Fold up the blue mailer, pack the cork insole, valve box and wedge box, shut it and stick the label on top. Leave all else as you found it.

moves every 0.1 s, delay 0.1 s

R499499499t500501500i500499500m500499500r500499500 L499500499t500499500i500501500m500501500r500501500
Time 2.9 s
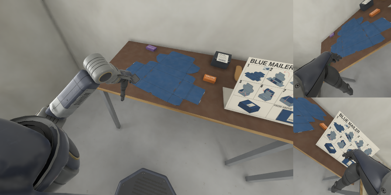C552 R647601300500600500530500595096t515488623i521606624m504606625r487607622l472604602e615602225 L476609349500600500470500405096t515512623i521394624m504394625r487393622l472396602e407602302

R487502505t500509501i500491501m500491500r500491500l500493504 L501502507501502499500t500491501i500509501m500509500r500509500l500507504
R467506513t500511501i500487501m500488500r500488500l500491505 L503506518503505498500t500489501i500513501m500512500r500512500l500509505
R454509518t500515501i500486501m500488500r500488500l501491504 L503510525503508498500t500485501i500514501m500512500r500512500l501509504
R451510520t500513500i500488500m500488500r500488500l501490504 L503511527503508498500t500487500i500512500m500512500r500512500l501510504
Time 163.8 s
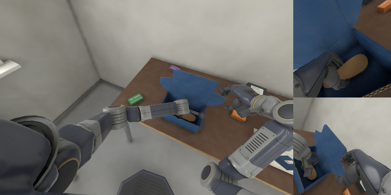C552 R586607330497595531492469595048t515515624i521578625m504578625r488579622l472581610e561628257 L556671352500600500454500411050t515488624i521423625m504423626r488424622l472427609e467611312

hold
R517509497498505500500t500496500i500504500m500504500r500504500l500504500 Lt499489499i501507499m500503499r499502500
R534518496496511501500t500488500i500512500m500512500r500513500l501509499 L499498500t500496500i500502500m500501500r500501500
R541521495495512502500t500483500i500517500m500517500r500517500l501513497 Lt500501500i500499500m500499500r500499500l500499500
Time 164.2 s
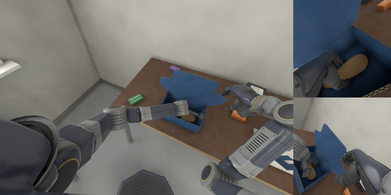C552 R591610329499596529498471596052t515513624i521581626m504580625r488581622l472584610e562628256 L557671352500600500454500411050t515488624i521423625m504423626r487424622l472427609e467611311

R541521495494512502500 Lt500502500i499498500m500498500r501498500l500497500
R540521495494513501500 Lt500503500i500496500m500496500r500496500l500496500
R539520495495513501500 L499496499t500504500i500496500m500495500r500495500l500495500
R539521497495512501500 L498482498501500499500t500510500i500488500m500487500r500486500l500486500
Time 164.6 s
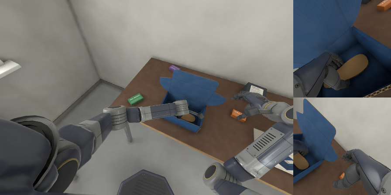C552 R607618327500598521515479597082t515499624i521596626m504595625r488596622l473594607e564628257 L556671352500600500454500411055t515491624i521421626m504421626r488422622l472425609e467611312

R538522500495512501500 L497467498t500512500i500484500m500484500r500482500l500482498
R535524506495512500500 L495458498502500499500t500509500e492493509
R531525512496511500500 L491456498503499499500l500491497e491492510
R528527518496510500500 L482464501502494499500e488496506
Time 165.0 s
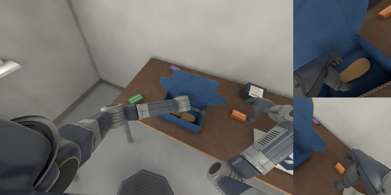C552 R626630328501599513534488593083t515498624i521596626m504596625r488596622l473595607e568625260 L555656352502600503454503411084t515503624i521404626m504404626r488404622l473407608e462609315

R527528522496510501500 L472474507501490499500e485500502
R526529524496510501500 L462485512500486500500e481504499
R525529524496511500500 L455493516499482500500e479506496
R524530523496510500500 L452496518499481500500e479506495
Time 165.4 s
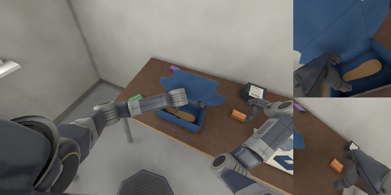C552 R637641336500600506546494588083t515498624i521596626m504596625r488596622l473595607e571622265 L544647355502600504467505406085t515503624i521403626m504404626r488403622l472403606e457610315

R522532522497508500500 L451497517499481500500e481505494
R518535520498506500500 L452499518499480501500e483505494
R514535516499505499500 L453502519499480501500e486505494
R508522509499503499500 L454506520499480500500e487504494
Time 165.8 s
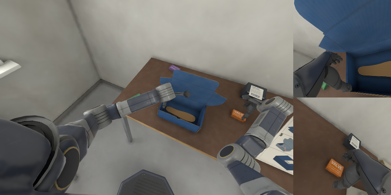C552 R647656346499600501557500582083t515498624i521596626m504596625r488596622l473595607e578615271 L523646363501600503496503400085t515503624i521403626m504404626r488403622l472403606e447613312

L454509520499479500500e488503494
L454511520499479500500e491503495
R498499500 L455511520499480500500e492502497
L456515520499481500500
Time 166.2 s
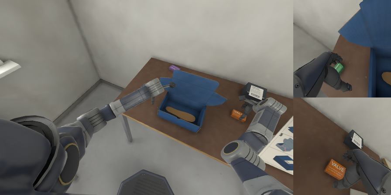C552 R650662348500600500559500580083t515498624i521596626m504596625r488596622l473595607e580613272 L501650373501600502531501405085t515503624i521403626m504404626r488403622l472403606e441615308

L458519519499482500500
L461524517499485501500
L465526515500489501500
L478517508500494500500
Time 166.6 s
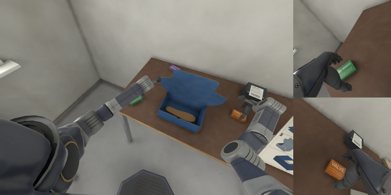C552 R650662348500600500559500580083t515498624i521596626m504596625r488596622l473595607e580613272 L483660382500600500553500415085t515503624i521403626m504404626r488403622l472403606e438617306

hold
L500500499
hold
R500501499t500506500i500496500m500495500r500496500l499491502 L500501499t500496500i500503500m500503500r500503500l500501500
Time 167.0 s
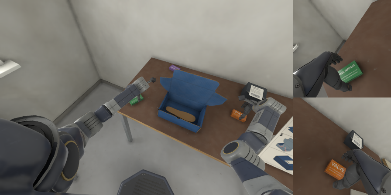C552 R650662348500600500559500580083t515498624i521596626m504596625r488596622l473595607e580613272 L480663383500600500556500417085t515503624i521403626m504404626r488403622l472403606e438617305

R500511500t500514500i500489500m500488500r500488500l499481503 L499511499500499500500t500488500i500511500m500511500r500511500l500507503e501499501
R501521501i500489500m500488500l500482502 L498521498i500511500m500511500r500511500l500506503e502501499
R500522500t500513500i500489500m500488500r500488500l500493500 L499521498t500489500i500510500m500511500r500511500l500513503e503502498
R500517499t500511500i500489500m500488500r500488500l500496500 L500516499t500489500i500511500m500512500r500511500l500511501
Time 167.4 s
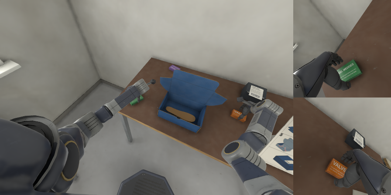C552 R650669349500600500559500580060t515510624i521586626m504585625r488585622l472577609e581613272 L479669383500600499557499418064t515493625i521414626m504414626r488413622l472408608e439618304

R499509499t500510500i500489500m500489500r500488500l500498500 L499508499t500490500i500511500m500511500r500511500l500510500
Rt500501500i500499500m501500500r500495500l501500500 Lt500492500i500504500m500506500r500505500
Rt500505500i500501500m500502500r500499500l500502500 Lt500499499i500500499m500501499r500500499l500504499
Rt500511498i500499499m500501499 Lt500494499i500501499r500501500
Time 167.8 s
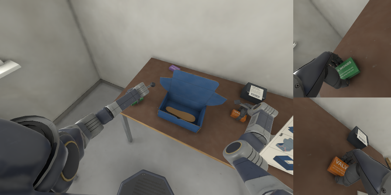C552 R650672349500600500559500580048t515515624i521578626m504577625r488576622l473576609e581612272 L479672383500600500557500418051t516488625i521421626m504422626r488422622l473421609e439618304

Ri500496499m500499499r500498499 Lt500490499i500504500m500502499r500501500
Rt501512498i500493499m500495499l500498500 L500499500t499489499i500505500r500501500
Rt500510499l500497500 Lt499488499i500507500m500505499l500502500
Li500507499m500506499l500503500
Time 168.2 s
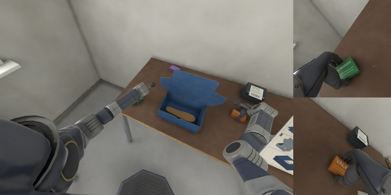C552 R650672349500600500559500581045t516518624i521578625m504578625r487577621l472577609e581613272 L479672383500600500557499418051t516487624i521421626m504421625r488421622l473423609e439618304

Rr500498500 Lt500488499
Ll500501500
Rm500497500
R500498499 L499498499
R500492499 L499492499
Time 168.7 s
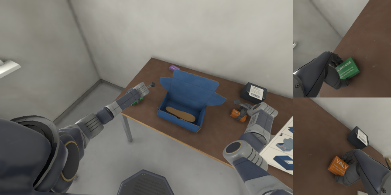C552 R650672349500600500559500580045t516517624i521578625m504577625r487577622l472575609e581612272 L479672383500600500557499418050t515487624i521422625m504422625r488421622l473425609e439618304

R498484497 L500486499501501500500
R491472490 L501478498501507500500
R482463482501499500500 L502474497501514500500
R473465475501498499500 L504475497501517500500
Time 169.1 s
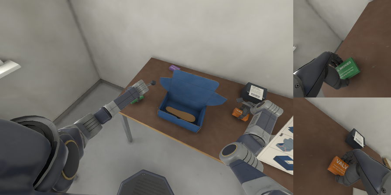C552 R646661345500600500559500581045t516517624i521578625m504577625r487577622l472575609e576617269 L480664383500600501548501412050t515487624i521422625m504422625r488421622l473425609e435618303

R467473470501497499500 L508479496501518500500e488497500
R463478467501496500500 L511484496501518500500
R461481467501496500500t499511498 L514487496501518500500
R459483470500496500500 L515488495501518500500
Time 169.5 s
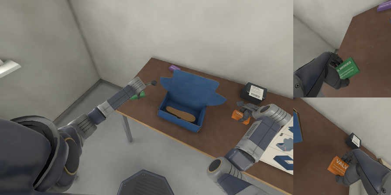C552 R633652333502600502555497583045t516517624i521577625m504577625r487576622l472575609e568625261 L484657382500600502526502403050t515487624i521422625m504422625r488421622l473425609e432617303

R457485475500496500500 L515487495501517500500
R453489485501495500500 L515487495501517500500
R449492494501495500500 L515488495501518500500e493494504
R447495501500496500500 L515488495501518500500e492493505
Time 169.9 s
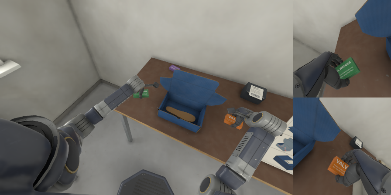C552 R611646325503600504549495587045t515517624i521577625m504577625r487577622l472575609e557632245 L492651380501600503495503400050t515487624i521422625m504422625r488421622l473425609e429615303

R448496507500497500500 L515488495501517500500e494493505
R450498514 L515488495501517500500e495493505
R452499520501499500500 L513488496501516500500
R453500524 L508492497501510499500
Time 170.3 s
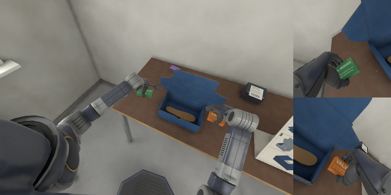C552 R591645330503600504547495588045t515517624i521577625m504577625r487577622l472575609e554633241 L498647378501600505472505404050t515487624i521422625m504422625r488421622l473425609e427613305

R454500526500500501500 L503497498
R454500526 L501499499500501500500
R457500525 L500499499
R473499515
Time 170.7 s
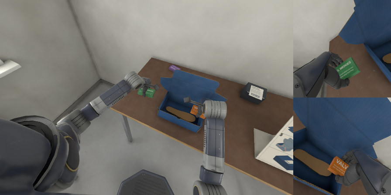C552 R571645341502600504547495588045t515517624i521577625m504577625r487577622l472575609e552632246 L499645378502600505466505406050t515487624i521422625m504422625r488421622l473425609e426612305

R491499504
hold
hold
hold
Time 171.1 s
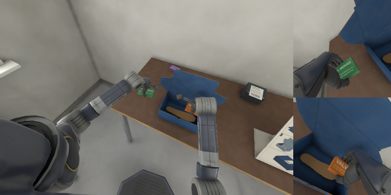C552 R566645344502600505547495588045t515517624i521577625m504577625r487577622l472575609e551631249 L499645378502600505466505406050t515487624i521422625m504422625r488421622l473425609e426612305

L500500499
hold
L501500498
hold
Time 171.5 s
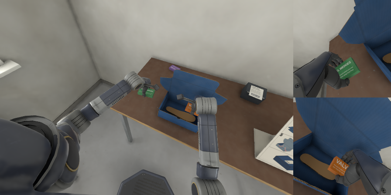C552 R566645344502600505547495588045t515517624i521577625m504577625r487577622l472575609e551632248 L499646378502600505466505406050t515487624i521422625m504422625r488421622l473425609e426612305

hold
Rt498511498r501498500
R501502500
R503518504498499501500
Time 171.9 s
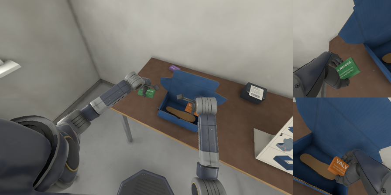C552 R567646344502600505546495588045t515517624i521577625m504577625r488577622l472575609e551632249 L499646377502600505466505406050t515487624i521422625m504422625r488421622l473425609e426612305

R505535508497498502500
R505541507497499501500
R502539502
R500531499500500500500
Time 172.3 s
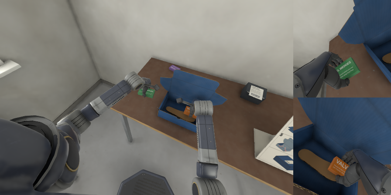C552 R568662347501600500545500589045t514517624i521577625m504577625r488577622l472575609e552632247 L499646377502600505466505406050t515487624i521422625m504422625r488421622l473425609e426612305

R500522499500500501500
R500511499
Rt500511499i499495500
hold
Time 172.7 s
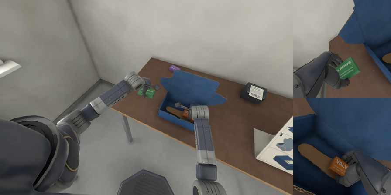C552 R568669347500600500545500589045t514517624i521577625m504577625r488577622l472575609e552632246 L499646377502600505466505406050t515487624i521422625m504422625r488421622l473425609e426612305

L500499499
Rt500508499i500496499
Rt500503500i500499500m500499500r500499500
R500498499t500499500i500501500m500501500r500501500l500501500
Rt500498500i500502500m500502500r500503500l500503500 Lm500504500
Rt500497500i500503500m500504500r500504500l500504500
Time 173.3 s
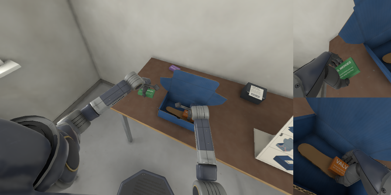C552 R568668347500600500545500589048t515515624i521578626m504578625r488577622l472575609e552632246 L499646377502600505466505406050t515487624i521422625m504422625r488421622l473425609e426612305

Rt500496500i500504500m500505500r500505500l500505500
R501497499t500490500i500509500m500509500r500510500l500513500
R501484498501500499500t500492500
R500469496502500499500
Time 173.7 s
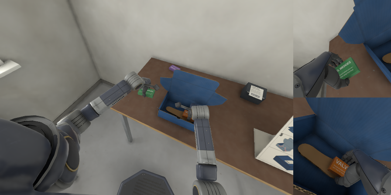C552 R568668347500600500545500589057t514511625i521583626m504584625r488583622l472583610e552632246 L499646377502600505466505406050t515487624i521422625m504422626r488421622l473425609e426612305

R501460493503499499500
R504459489503499499500
R513466483503498498500
R522476476503496498500 L504499497
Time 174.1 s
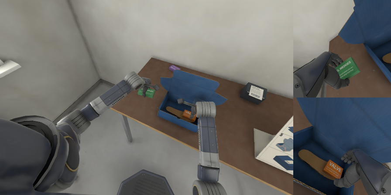C552 R570650344502600505544495590068t514506624i521588626m504588625r488589622l472589609e552632245 L499646377502600505466505406050t515487624i521422625m504422626r488421622l473425609e426612305

R530485470503494499500 L522499489500502500500
R535491466503493499500 L542499480500503500500
R536494464504492499500 L551499476500504500500e526497514
R535495463504492499500 L551499476500504500500e528495515
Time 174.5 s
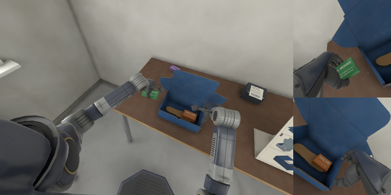C552 R583644331504599510535489593068t514506624i521588626m504588625r488589622l472589609e553634235 L512646372502600505463505407050t515487624i521422625m504422626r488421622l473425609e434612309

R532496461504490499500 L550499476501504500500e531495514
R529497459504489498500 L550499476500504500500e533495513
R528498458505488498500 L550499476500504500500e536493512
R526499461505488499500 L546499478500504500500e535493509
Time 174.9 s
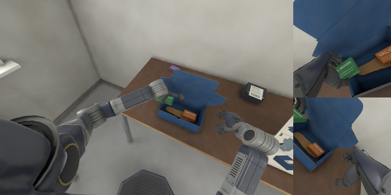C552 R595643316504599516523483596068t514506624i521588626m504588625r488589622l472589609e551635227 L531646363502600505458505409050t515487624i521422625m504422626r488421622l473425609e444611313

R516499476 L529499485e522495505
R504500492501497500500
hold
hold
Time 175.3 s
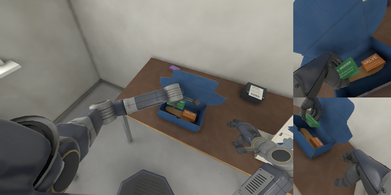C552 R602643306502598522511478597068t514505624i521588626m504588625r488589622l472589609e549635226 L544645357502600505455505411050t515487624i521422625m504422626r488421622l473425609e454609316

hold
hold
R500499499 L501519502498501501500
L501538505497502501500
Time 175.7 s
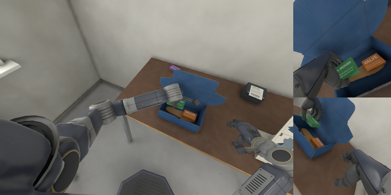C552 R602643306502598521511479597068t514505624i521588626m504588625r488589622l472589609e549634226 L544645357502600504455505411050t515487624i521422625m504422626r488421622l473425609e454609316

L500543504497502501500
L499538501
L499530499e503504496
L499521499500500500500e503502498
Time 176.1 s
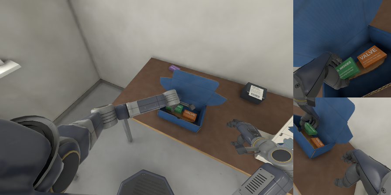C552 R602643306502598521511479597068t514505624i521588626m504588625r488589622l472589609e549634226 L544665358500600500453500412050t515487624i521422625m504422626r488421622l473425609e455613312

L499510500
hold
hold
hold
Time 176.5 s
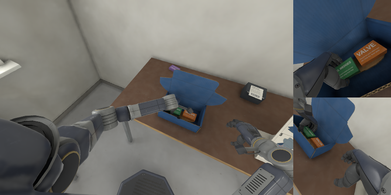C552 R602643306502598521511479597068t514505624i521588626m504588625r488589622l472589609e549634226 L544669358500600500453500412050t515487624i521422625m504422626r488421622l473425609e456613312

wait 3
L498499500
hold
L499500499
hold
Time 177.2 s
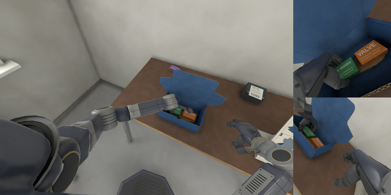C552 R602643306502598521511479597068t514505624i521588626m504588625r488589622l472589609e549635226 L544669359500600500453500412050t515487624i521422625m504422626r488421622l473425609e455613312

L500499499t499494500i500503500m500502500
Lt501500500i500501500m500501500r500501500
L499498499t500501500i500498500m500498500r500498500l500498500
Lt500502500i500497500m500497500r500497500l500497500
Lt500503500i500496500m500496500r500495500l500495500
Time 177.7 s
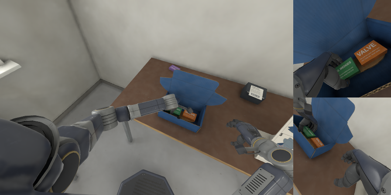C552 R602643306502598521511479597068t514505624i521588626m504588625r488589622l472589609e549635226 L544668358500600500453500412054t516489625i521420625m504420626r488420622l473424609e455613312

Lt500507500i500492500m500492500r500492500l500489500
L499490499t500507500i500492500m500491499r500492500l500486499
L498472498501500500500r500494500
L496456497503500499500m500497499
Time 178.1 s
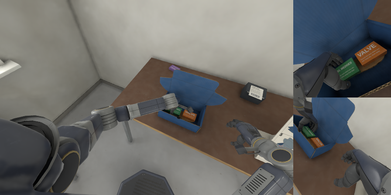C552 R602643306502598521511479597068t514505624i521588626m504588625r488589622l472589609e549635226 L544663358500600501453501412070t515496625i521411625m504411625r488411622l473409608e454613312

L494448496504500498500e491491509
L494458496e493490509
L497480497e498495505
L500496499500500500500e501499501
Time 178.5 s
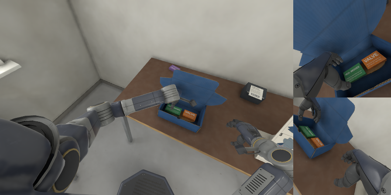C552 R602643306502598521511479597068t514505624i521588626m504588625r488589622l472589609e549635226 L542647357502600505453505412071t515496625i521411625m504410625r488410622l473408608e452610315

Le501500500
hold
hold
R505487516498505504500t501504500i500497500m500496500r500497500l500498500 L478498502499499498500t500496500i500504500m500504500r500504500l500506501
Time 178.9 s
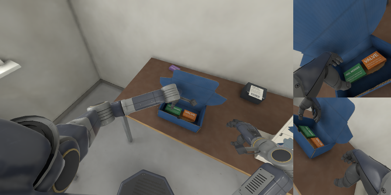C552 R602643306502598521511479597068t514505624i521588626m504588625r488589622l472589609e549635226 L542647357502600505453505412071t515496625i521411625m504410625r488410622l473408608e452610315

R511474533496510507500t501512500i500489500m500488500r500489500l500490500 L456497505498499497500t500488500i500512500m500512500r500512500l500515501e462510487
R513469540496512508500t500512500i500489500m500488500r500489500 L448497508498500497500m500512500r500512500l500514501e457510482
R512469539496512509500t500511500i500489500m500488500r500488500e522485559 L449497508498500497500t500489500i500512500m500512500r500512500l500511500e461509479
R512470539496512509500t500510500i500490500m500494500r500489500l500493499 L449497506498500497500t500490500i500510500m500511500r500510500l500504500e464508477
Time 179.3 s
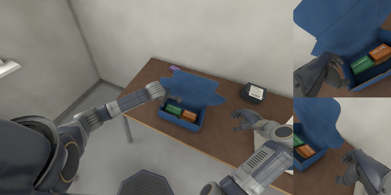C552 R607633319495599516527486595047t515516625i521578626m504577626r488579622l473579610e557633243 L525646360506600502454505411050t515486625i521422625m504421625r488421622l473422609e439613310

R511472539497511508500t500504500i500494500m500495500r500495500l500497500 L450496506498500497500t500491500i500505500m500505500r500505500l500504500e467506477
R508474541498510507500t500503500i500495500m500496500r500496500l500496500 L453495507498499497500t500497500i500504500m500505500r500504500l500503500e472502480
R505478540498509506500m500499500l500497500 L458493510498499497500t500497500r500502500
R502487525t500506499i500496499m500498499 L472486516497500497500t500497499i500503499m500502500
